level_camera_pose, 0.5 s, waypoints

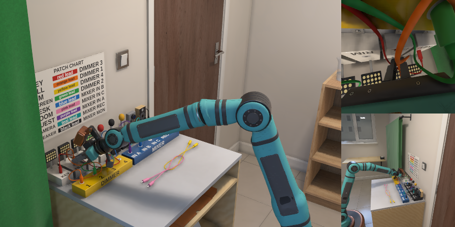R -382 884 1467, -82 55 14, -17 0 -99, 12. Camera 949, 1 41 91, 100 -2 0
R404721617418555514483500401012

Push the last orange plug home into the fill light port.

R404725617418556514483500401000
